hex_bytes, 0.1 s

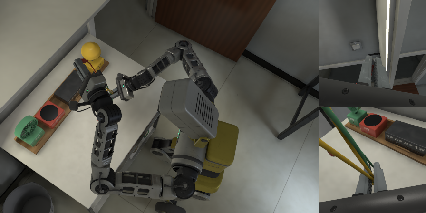R -84 1361 647, -77 59 -22, -28 -1 96, 6. L -163 908 547, -55 -4 84, 33 -93 17, 7. Base. Camera 1516, 11 91 41, 99 -12 0

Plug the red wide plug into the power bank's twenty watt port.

7A68207C481A7CC7E6F1986C81D7C17EC802840FF8800800800
